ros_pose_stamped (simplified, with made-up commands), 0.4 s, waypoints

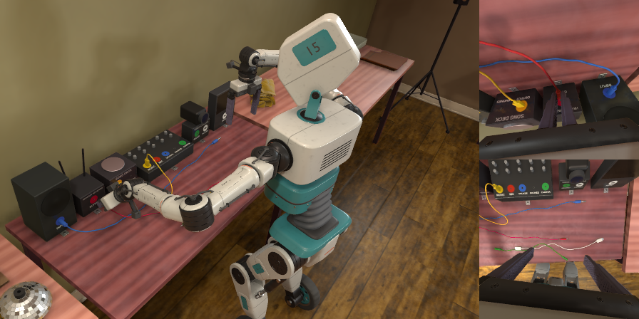R 372 26 298, 0 0 -100, 0 -100 0, 128. L 470 611 72, 68 14 -72, -19 98 1, 10. Base. Camera -583 1074 1180, 52 -59 -61, -68 -72 11
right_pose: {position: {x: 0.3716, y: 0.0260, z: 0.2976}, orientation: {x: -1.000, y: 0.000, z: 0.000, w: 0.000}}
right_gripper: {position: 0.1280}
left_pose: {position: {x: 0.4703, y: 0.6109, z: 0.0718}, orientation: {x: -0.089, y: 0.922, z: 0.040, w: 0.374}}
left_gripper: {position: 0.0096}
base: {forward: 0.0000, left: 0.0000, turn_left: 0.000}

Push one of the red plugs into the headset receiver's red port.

right_pose: {position: {x: 0.3715, y: 0.0260, z: 0.2975}, orientation: {x: -1.000, y: 0.000, z: 0.000, w: 0.000}}
left_pose: {position: {x: 0.4751, y: 0.6125, z: 0.0717}, orientation: {x: -0.090, y: 0.922, z: 0.040, w: 0.374}}
left_gripper: {position: 0.0003}
base: {forward: 0.0001, left: 0.0000, turn_left: 0.000}
